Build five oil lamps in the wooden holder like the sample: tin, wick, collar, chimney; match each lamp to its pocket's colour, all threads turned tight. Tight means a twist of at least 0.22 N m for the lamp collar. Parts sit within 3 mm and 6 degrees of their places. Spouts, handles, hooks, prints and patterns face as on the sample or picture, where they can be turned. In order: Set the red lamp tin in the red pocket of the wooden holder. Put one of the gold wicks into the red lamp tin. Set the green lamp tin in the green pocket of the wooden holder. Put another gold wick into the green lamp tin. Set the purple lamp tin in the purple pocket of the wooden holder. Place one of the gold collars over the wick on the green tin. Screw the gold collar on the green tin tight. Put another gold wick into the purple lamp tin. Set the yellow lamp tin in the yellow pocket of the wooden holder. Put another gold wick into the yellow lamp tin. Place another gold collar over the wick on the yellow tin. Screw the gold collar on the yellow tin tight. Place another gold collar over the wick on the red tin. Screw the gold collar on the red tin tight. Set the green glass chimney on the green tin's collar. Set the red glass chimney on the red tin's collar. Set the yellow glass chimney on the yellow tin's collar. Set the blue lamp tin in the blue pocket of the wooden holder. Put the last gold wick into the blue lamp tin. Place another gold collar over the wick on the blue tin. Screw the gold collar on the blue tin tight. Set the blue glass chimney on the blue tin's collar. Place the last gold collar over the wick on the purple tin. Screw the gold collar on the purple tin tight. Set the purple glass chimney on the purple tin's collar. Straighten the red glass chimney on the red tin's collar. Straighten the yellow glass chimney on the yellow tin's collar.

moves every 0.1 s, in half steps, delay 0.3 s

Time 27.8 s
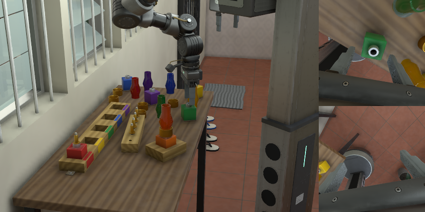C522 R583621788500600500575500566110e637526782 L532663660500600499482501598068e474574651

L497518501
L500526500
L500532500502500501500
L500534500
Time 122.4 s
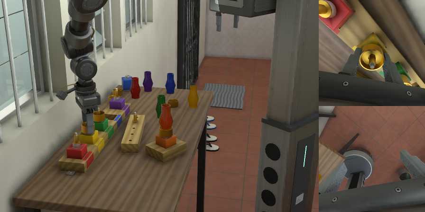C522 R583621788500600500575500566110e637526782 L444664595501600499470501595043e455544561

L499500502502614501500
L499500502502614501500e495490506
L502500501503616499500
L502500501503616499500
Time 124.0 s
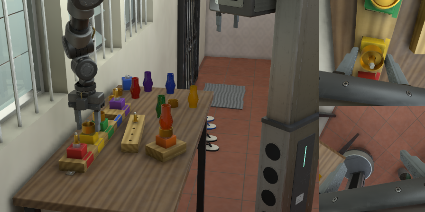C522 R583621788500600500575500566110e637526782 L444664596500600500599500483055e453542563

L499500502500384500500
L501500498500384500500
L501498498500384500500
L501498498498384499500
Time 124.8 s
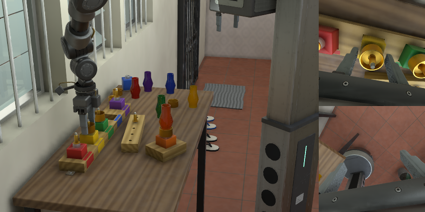C522 R583621788500600500575500566110e637526782 L444664595501600500512500599055e455544560

L502500501500386500500
L498500499500386500500
L498500499498386499500
L501500498498384499500
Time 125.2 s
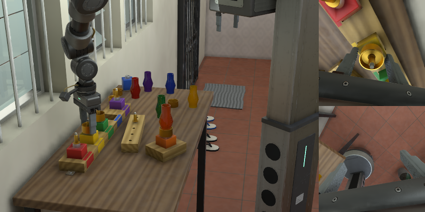C522 R583621788500600500575500566110e637526782 L444664596500600500435500576055e455544560

L502500501500384500500
L500500500500384500500e500500500
L500500500500384500500
L499498502498384499500
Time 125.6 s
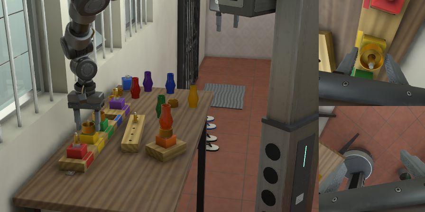C522 R583621788500600500575500566110e637526782 L444664595501600500400501506055e456546559

L500500500498386499500
L500500500498384499500
L501500498500384500481
L500500500499384502500
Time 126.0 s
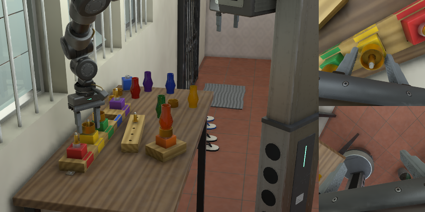C522 R583621788500600500575500566110e637526782 L444664596501600500427501432055e456546559

L501500498500392500500
L502500501500430500500
L502500501500472500500
L502500501500496500492
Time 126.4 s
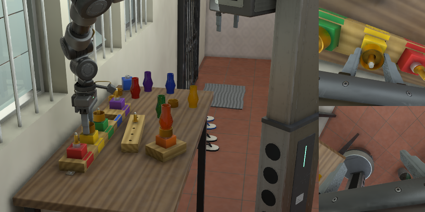C522 R583621788500600500575500566110e637526782 L443664595500600500499500400043e457547558

hold
hold
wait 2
L502500501501544498500e495494506
L502500501501590498500
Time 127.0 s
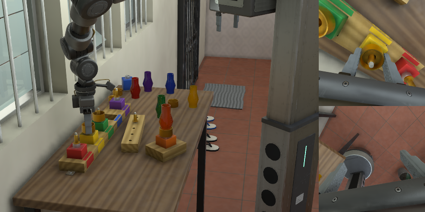C522 R583621788500600500575500566110e637526782 L443664595500600500520500402043e458547557

L502500501500612500500
L502500501500614500500
L500500500500616500500
L500500500501616498500
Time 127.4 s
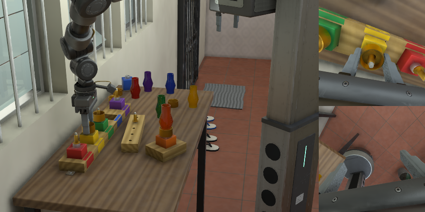C522 R583621788500600500575500566110e637526782 L444664595501600500481500402043e457547558

L500500500501614498500
L500500500502614501500e495492506
L500500500502616501500
L500500500500616500500
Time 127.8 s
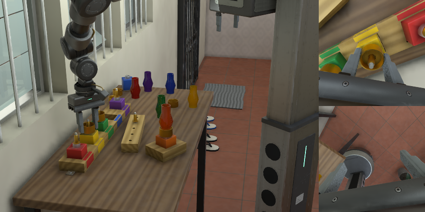C522 R583621788500600500575500566110e637526782 L444664595501600500416501446043e457546559

L502500501501616498500
L502500501501616498500
L502500501503614499500
L502500501502614501500
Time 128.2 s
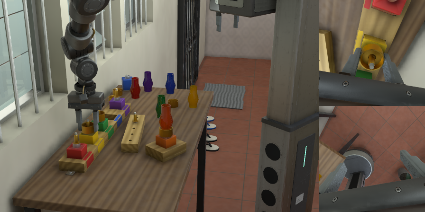C522 R583621788500600500575500566110e637526782 L443664595500600500403500524043e456545560

L500500500502616501500
L499500502500614500500e494490508
L499500502500614500500
L499500502501616498500
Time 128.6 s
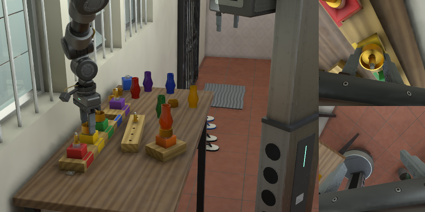C522 R583621788500600500575500566110e637526782 L444664595500600500451500587043e456545560

L501500503503614499500
L501500503503614499500
L499500502502616501500
L499500502503614499500
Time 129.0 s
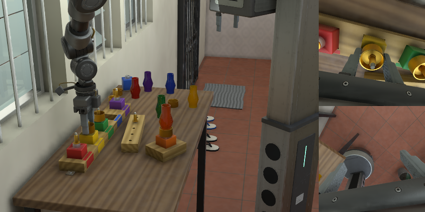C522 R583621788500600500575500566110e637526782 L444664595501600499529500596043e454544562

L501500503503616499500e495490506
L501500503503616499500
L501500503503616499500
L501500503503614499500
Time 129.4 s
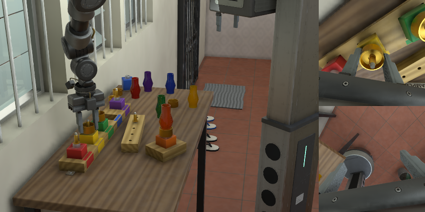C522 R583621788500600500575500566110e637526782 L443664595501600500589500545043e454543562

L502500501502616501500
L502500501500600500512
L502500501501526498500
L502500501501442498500e499498502
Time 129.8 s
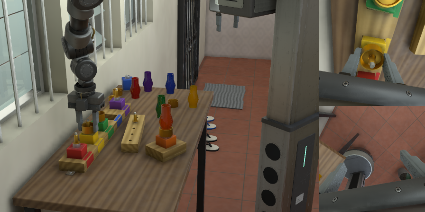C522 R583621788500600500575500566110e638527782 L443664595500600500594500466043e453542563

L500500500500394500500
L500500500498384499500
L501500498498384499500
L501500498498384499500
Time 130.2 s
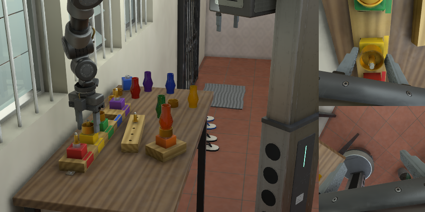C522 R583621788500600500575500566110e638527782 L444664596501600500594499465055e453542564

L500500500499386502500
L498500499499386502500
L500498500500384500500
L500498500498384499500
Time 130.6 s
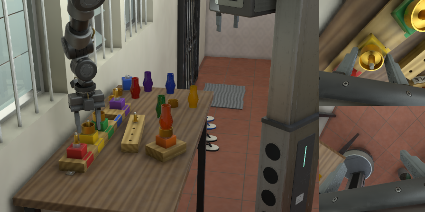C522 R583621788500600500575500566110e637526782 L444664596501600500593499536055e454543563

L500500500498382499500e500500500
L500500500498384499500
L500500500500384500500
L501500498499384502482
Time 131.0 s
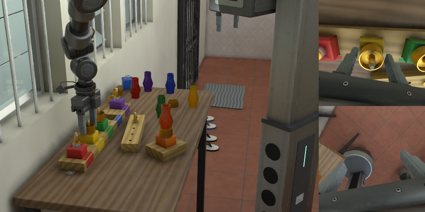C522 R583621788500600500575500566110e637526782 L444664595501600500529500596055e455544561

L500500500499384502500
L500500500500398500484
L500500500501472498500
L500500500500556500500
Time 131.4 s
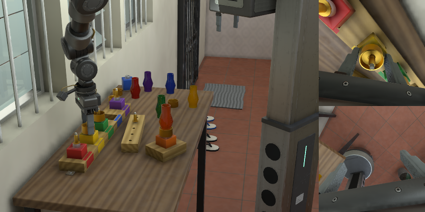C522 R583621788500600500575500566110e637526782 L444664595500600500458500591051e455545560

L499500502500602500500e495496511
L500500500500614500490
L499500502500618500500
L499500502500614500500
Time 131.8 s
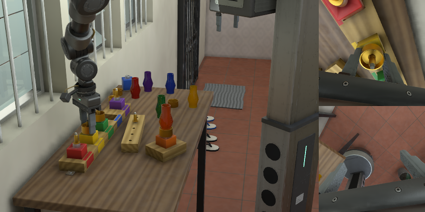C522 R583621788500600500575500566110e637526782 L444664595500600500445500584043e456545560

L499500502500600500500
L501500503503580499500
L501500503503558499500
L501500503500540500500
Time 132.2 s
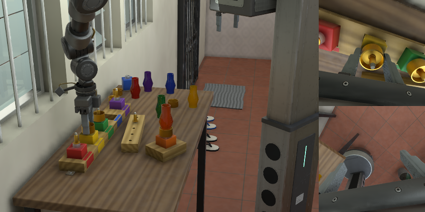C522 R583621788500600500575500566110e637526782 L444664595500600500512500599044e455544561

L501500503500522500500
Le496494504
hold
hold
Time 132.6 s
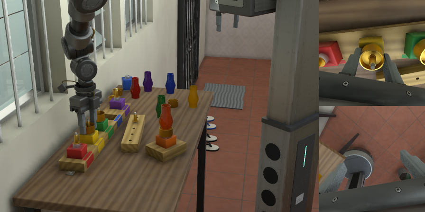C522 R583621788500600500575500566110e637526782 L443664595500600499554500584043e455544561

hold
L501500503500502500512
hold
hold
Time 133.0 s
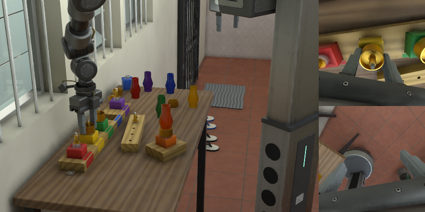C522 R583621788500600500575500566110e638527782 L443664595500600500555500584043e454543562

hold
L501490498
L499472497501498498500
L502444501
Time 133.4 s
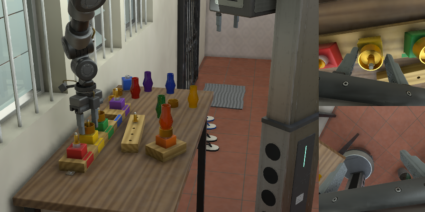C522 R583621788500600500575500566110e638527782 L444664596500600500555500583055e454543562

L505416507500500500500
L519408525500506500500
L536416549500508500500
L552440571498510499505
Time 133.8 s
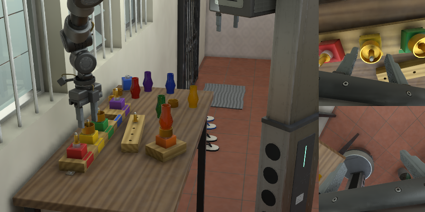C522 R583621788500600500575500566110e637527782 L444656596501600500555499584055e455540559

L562464587498510499500
L566486596500510500500
L569496599500510500500e465522592
L569506595500510500500e467524606
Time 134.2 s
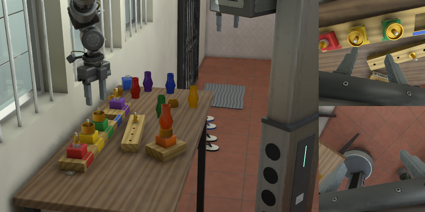C522 R583621788500600500575500566110e637527782 L452641606501600500559500581057e455535556

L569510595500510500500
L572516594500510500500
L569518595501510498500
L568520592501510498500
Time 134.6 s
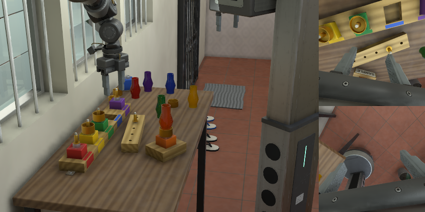C522 R583621788500600500575500566110e637526782 L465641626500600500565500576060e449539574

L567522594500510500500
L568524592500510500500
L568526592500510500500e525534624
L568528592500510500500e534534620
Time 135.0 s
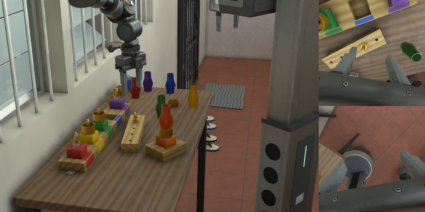C522 R583621788500600500575500566110e637526782 L479645645501600500570499571060e446547598

L567530594500510500500e543534615
L564532590500508500500e548532605
L566534591502510501500
L565540589502510501500
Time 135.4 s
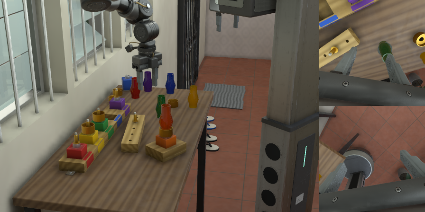C522 R583621788500600500575500566110e637526782 L491650662501600500574500567060e451555624

L564544586502510501500
L559550579500510500500
L550558570501510498500
L536558549503508499500
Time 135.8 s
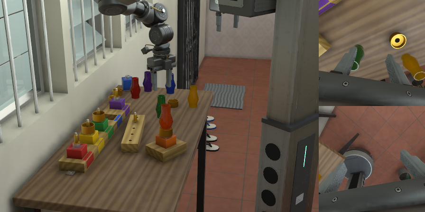C522 R583621788500600500575500566110e637526782 L506658683500600500579500561060e463562645

L520548528502506501500
L506530510
hold
hold
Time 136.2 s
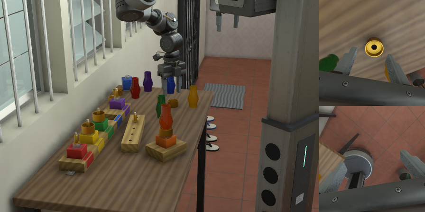C522 R583621788500600500575500566110e637526782 L516670695501600500583499556060e476570657

L501500498
hold
hold
hold
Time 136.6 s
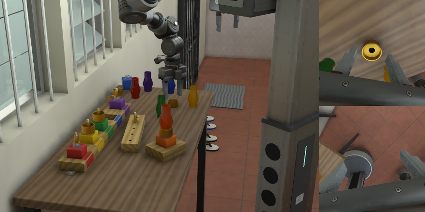C522 R583621788500600500575500566110e637526782 L516672696500600500583500555060e479572658

L501508498
L502518496
L502532496
L501536498
L500530500
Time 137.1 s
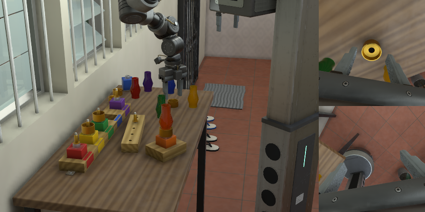C522 R583621788500600500575500566110e637526782 L516673696500600500583500555060e479572658

L500518500502500501477
L500510500
L501506498
L500504500
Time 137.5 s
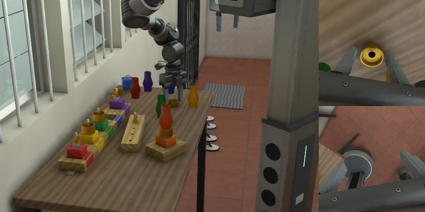C522 R583621788500600500575500566110e637526782 L516679695500600500583500555060e482576657

hold
hold
hold
L500502500500500500490
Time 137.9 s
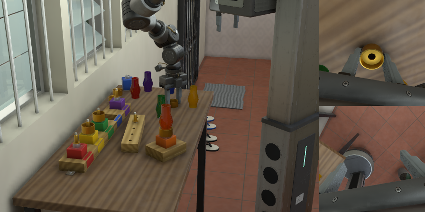C522 R583621788500600500575500566110e637526782 L516681695500600501583500555044e482577657

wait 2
L500484500
L499462497500498500500
L492432489500490500500
L484414474498480499500e451452487
L471412454498470499500
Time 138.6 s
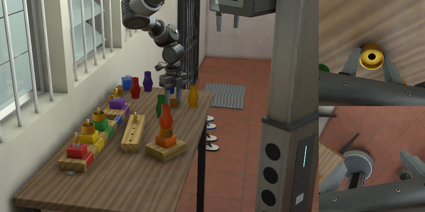C522 R583621788500600500575500566110e637526782 L516679695500600501583500555043e482576657

L459422435497464501500
L451438420500460500500
L447452413500460500500e435460429
L445464410498460499500e438454427
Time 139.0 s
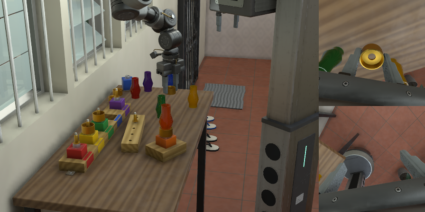C522 R583621788500600500575500566110e637526782 L512662689500600501574500568043e473568654

L443472409498460499500e445462417
L442478406498458499500e451472402
L441482403498458499500
L443486404500460500500
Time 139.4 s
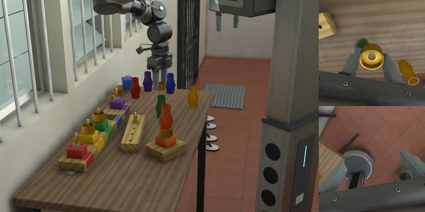C522 R583621788500600500575500566110e637526782 L502653672500600501552500585043e459560639

L443490404500460500500
L443492404499460502500
L442492406499460502500
L442494406500460500500
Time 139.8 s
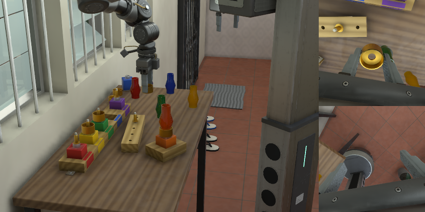C522 R583621788500600500575500566110e637526782 L490650652500600500525500597043e450555617

L441494403498460499500
L441496403500460500500
L440496405500460500500
L443498404500460500500
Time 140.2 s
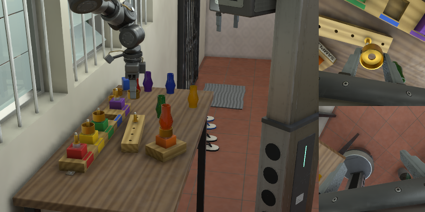C522 R583621788500600500575500566110e637526782 L478648633500600500497500600043e448550592

L444498407500460500500
L442500406500460500500
L440500405500460500500
L442500406499460502500
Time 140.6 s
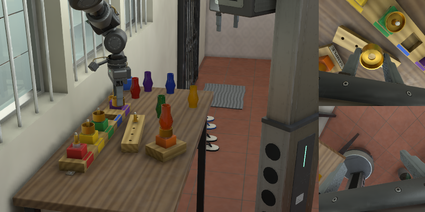C522 R583621788500600500575500566110e637526782 L466648614500600500469500595043e451543568

L443500404499460502500
L442500406500460500500
L441502408500460500500
L445502412500460500500
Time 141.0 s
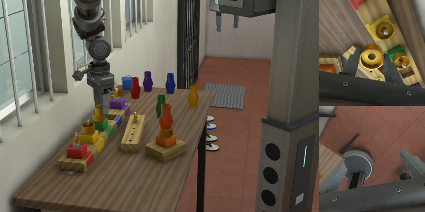C522 R583621788500600500575500566110e637526782 L454648594500600500443500582043e458536552

L453504420499462502500
L466506443499472502500
L478506464499482502500
L489504486500492500500
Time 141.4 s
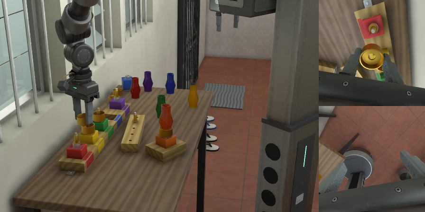C522 R583621788500600500575500566110e637526782 L444648578500600500425500566043e463531544

hold
hold
hold
hold
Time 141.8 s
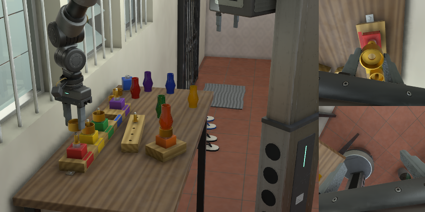C522 R583621788500600500575500566110e637526782 L438649569500600500416500554043e464530542

hold
L499510497
L499522497
L499536497
L500544500502500501500
L500546500
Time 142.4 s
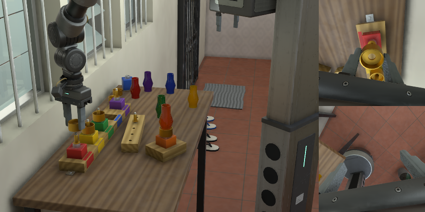C522 R583621788500600500575500566110e637526782 L438650569500600500416500554043e464531542

L500540500
L500530500500500500500
L500518500
hold
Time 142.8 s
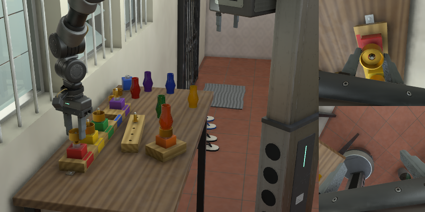C522 R583621788500600500575500566110e637526782 L438658569500600500416500554043e462535546

hold
hold
hold
L501506498500542500500
